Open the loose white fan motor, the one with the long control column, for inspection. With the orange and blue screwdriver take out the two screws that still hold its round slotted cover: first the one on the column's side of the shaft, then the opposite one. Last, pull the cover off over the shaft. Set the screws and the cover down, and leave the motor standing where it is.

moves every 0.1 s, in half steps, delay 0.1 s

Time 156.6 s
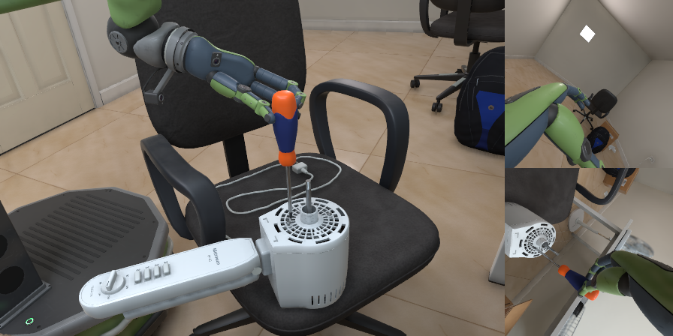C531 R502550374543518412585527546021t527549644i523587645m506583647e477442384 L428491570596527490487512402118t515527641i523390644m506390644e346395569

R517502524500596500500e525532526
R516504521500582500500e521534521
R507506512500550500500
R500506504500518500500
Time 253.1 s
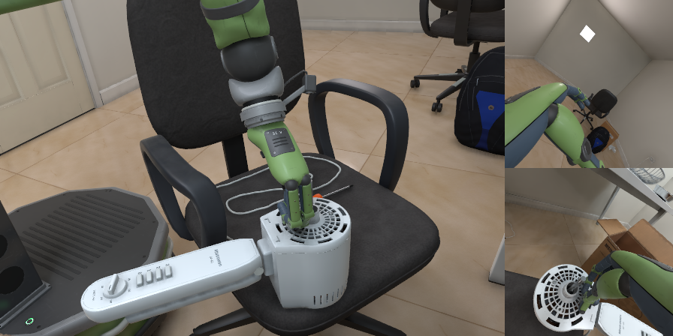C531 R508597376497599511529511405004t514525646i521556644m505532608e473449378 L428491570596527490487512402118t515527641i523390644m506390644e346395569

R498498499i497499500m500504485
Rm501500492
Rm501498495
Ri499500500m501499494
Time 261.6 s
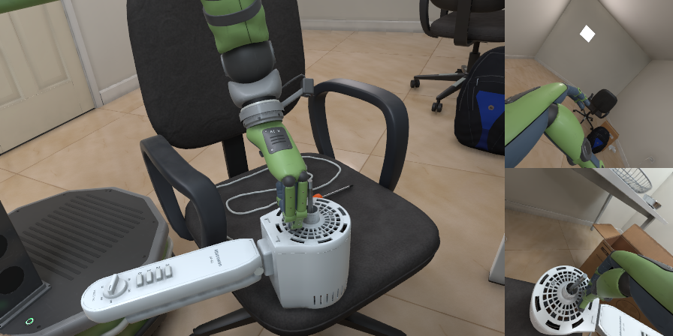C531 R508598375500600502527502404000t517530646i515553644m506533580e475452380 L428491570596527490487512402118t515527641i523390644m506390644e346395570

R498500499t498499500i500494500
Ri500493499
Rt498502500i500496498
Rt499509500i501494497m500500498
Rt500514499i502491495m500500496
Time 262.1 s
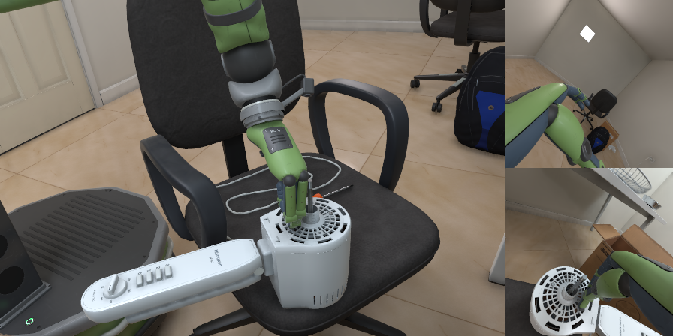C531 R508597375500600501527501404000t516530646i515550644m506533581e475452380 L428491570596527490487512402118t515527641i523390644m506390644e346395570

Rt499514499i502490496
Rm500500496
Rt499512499m500500496
hold
hold
Rm501500496
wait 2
R498498499e493502492
R498496499e495498496
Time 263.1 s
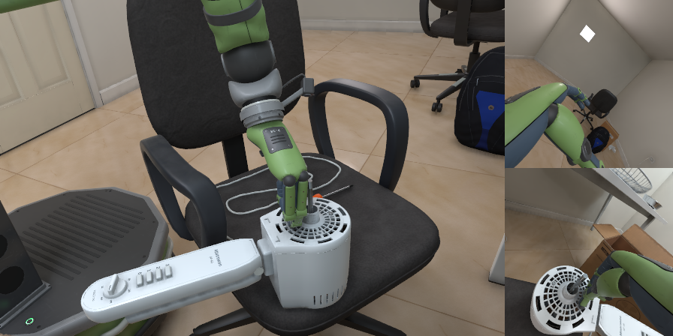C531 R508598375500600502527502404000t517533646i516551644m507534576e475452380 L428491570596527490487512402118t515527641i523390644m506390644e346395570

Re495498496
R496496498t500509499i501491496m500500496
Rt499508500i500492497
Rt499506500i500493497
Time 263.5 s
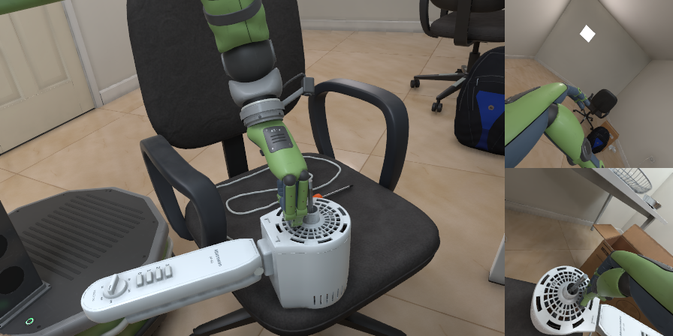C531 R508597375500600502527502404000t517533646i516551644m507534576e475452380 L428491570596527490487512402118t515527641i523390644m506390644e346395569

Rt499508500i501492497m500500496
Rt499509499i502491496
Rt499511499i502489495m500500496
R498496499m500500496
Ri501490496
R497496501t499511499m500500496
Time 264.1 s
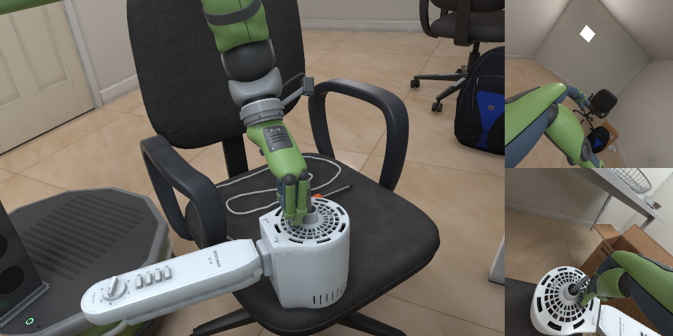C531 R508597375500600502527502404000t517536646i516547642m506534573e475451380 L428491570596527490487512402118t515527641i523390644m506390644e346395569

Rt498507500i500493498m500500496
Rt498506500i500493498
Rt499507499i501492497m501500496
Rt499509499i501491496
Ri501490496
R498498499t499510499
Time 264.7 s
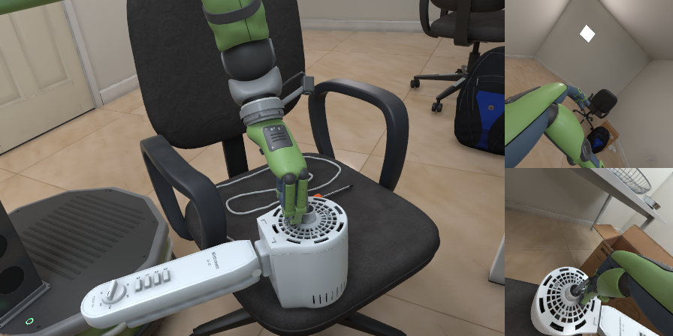C531 R508597375500600502527502404000t517536646i516547643m507534570e475451380 L428491570596527490487512402118t515527641i523390644m506390644e346395569

R500498500
R504498502
R505498503i502490496
R505498503m500501497
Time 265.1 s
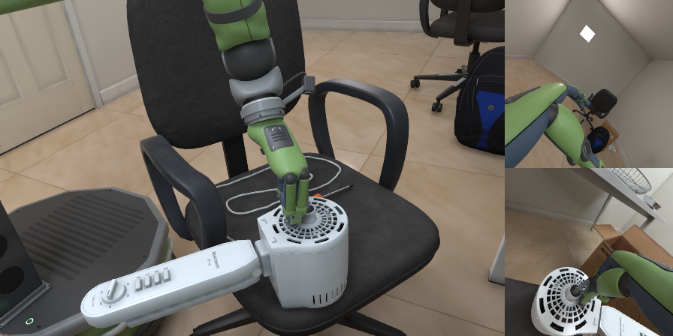C531 R509597376500600502527502404000t517536646i515547643m507534570e475451380 L428491570596527490487512402118t515527641i523390644m506390644e346395569

R504496502
R504494502
R503490499m500501497
R500482500
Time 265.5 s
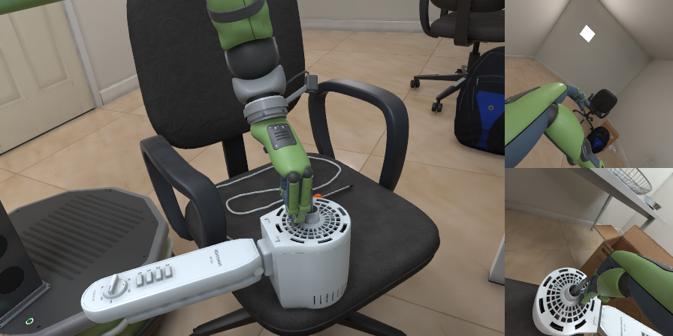C531 R509597376500600502527502404000t517536646i516547644m506535570e475451380 L428491570596527490487512402118t515527641i523390644m506390644e346395569

R496474498t498506499i500493497
R492470498t498505499i500494497
R490468497t499507499i501493497
R493476496t499509499i501491496m501501498
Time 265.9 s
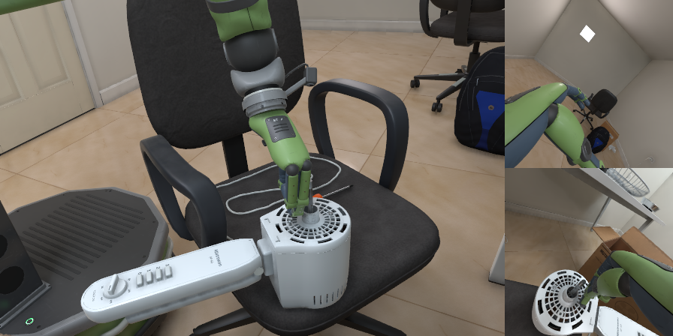C531 R509593376500600502527502404000t516536646i515547643m506535569e475448381 L428491570596527490487512402118t515527641i523390644m506390644e346395569

Rt499510499i501490496
Rt499511499i501489496
Ri502489496m500501498
Rt499508500i502492497m500501497
Rt499503500i501498499m500500499
Rt499491502i500512503m499496514
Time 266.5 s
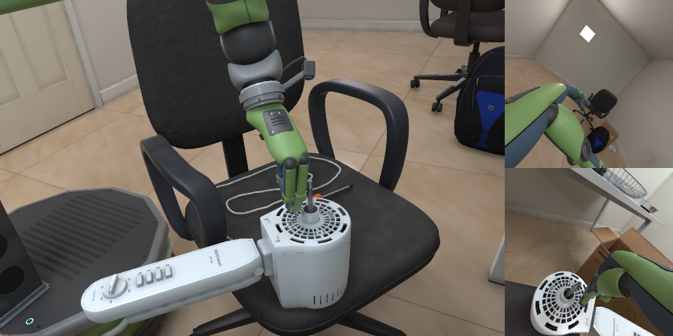C531 R509591376500600502527502404000t516536646i515547644m507536568e475445381 L428491570596527490487512402118t515527641i523390644m506390644e346395569

Rt498459501i500539504m498514553
Rt497442496i505556501m498555572
Rt499450494i505543499m499569557
Rt501469492i506525496
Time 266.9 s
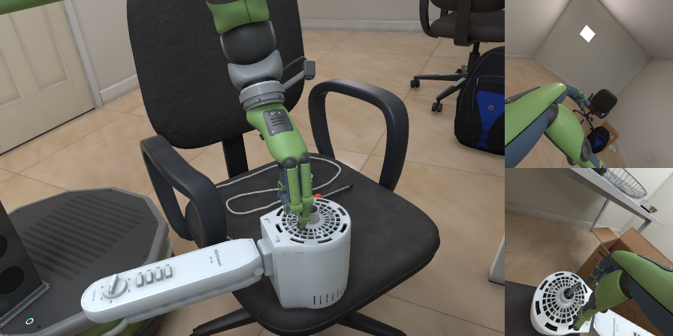C531 R509591376500600502527502404072t514492647i518594648m504564635e475445381 L428491570596527490487512402118t515527641i523390644m506390644e346395569

Ri504511497m502521503
Rt500494498m501515500
Rm501512500
Rt500500501i501500499
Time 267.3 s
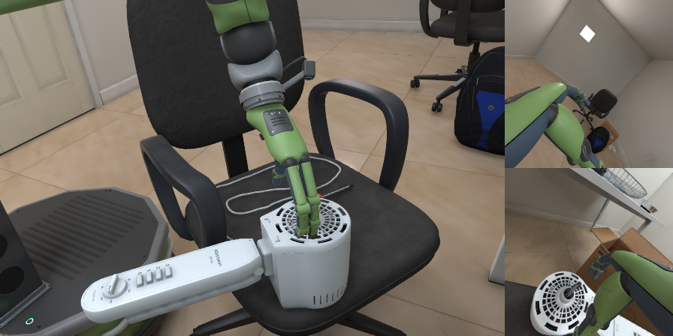C531 R509591376500600502527502404118t515472641i523611644m506605644e475445381 L428491570596527490487512402118t515527641i523390644m506390644e346395569

Rt500506502i500497500m500498499
R498504499t500511502i500492500m500490499
R496508498502498501500t500512503i500487501m500488500
R496512498t499510503i500488500m500488500
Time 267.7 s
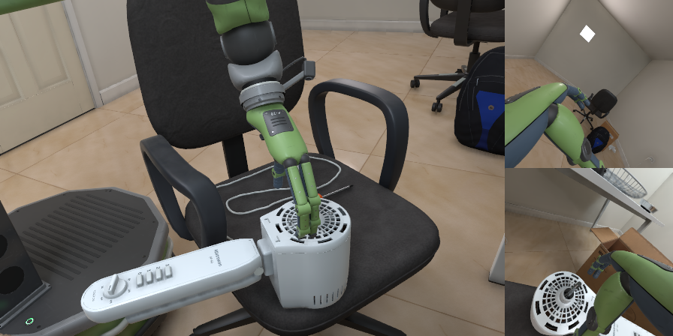C531 R509591375500600502527502404114t516478643i523607644m506606643e475445381 L428491570596527490487512402118t515527641i523390644m506390644e346395569

R496510498t499511500i500489500m500488500
R498508499t500508499i500489499m500488500
R497508501i500488500m500488500
R497508501t500505500i500488500m500488500
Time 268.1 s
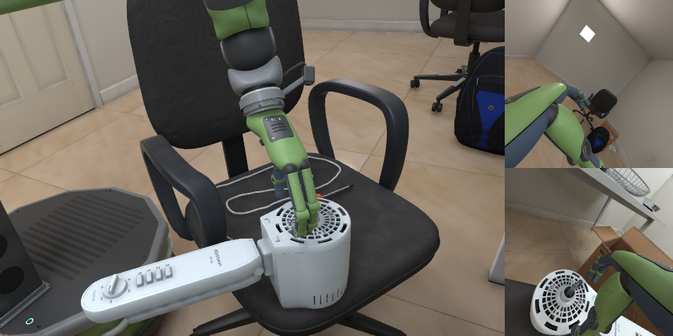C531 R508593375499600502528502404081t515492644i523589644m506588644e475447380 L428491570596527490487512402118t515527641i523390644m506390644e346395569

R497508501t500507499i500488500m500488500
R498506499t500509499i500488500m500488500
R500504500t500507501i500488500m500488500
R500504500t500511501i500488500m500488500
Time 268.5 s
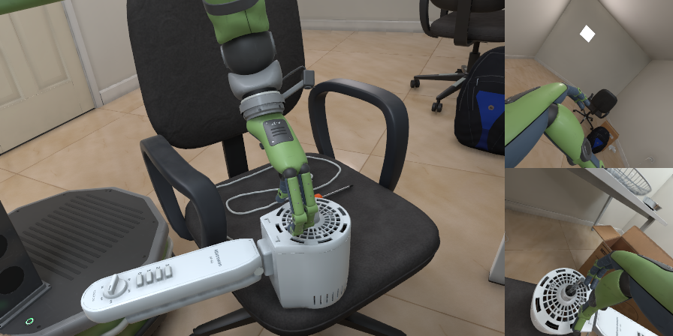C531 R508595375499600502528503404060t515498644i523574644m506573644e475448380 L428491570596527490487512402118t515527641i523390644m506390644e346395569

R500504500t500512502i500488500m500488500
R498504499t500512501i500488500m500488500
Rt500512501i500495500m500495500
R498502499t500512500i500495500m500496500
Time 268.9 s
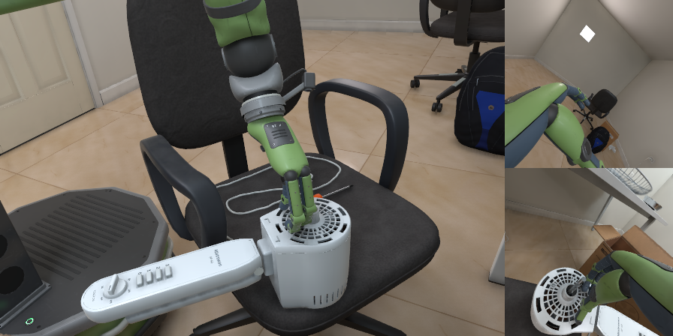C531 R508596375499600502528502404031t515512646i523559644m506557644e475449381 L428491570596527490487512402118t515527641i523390644m506390644e346395569

Rt500512500i500497500
Rt500501500i500498500
R497500501t500503500i500495498m500497499
R497502501t500504500i500499500m501500500
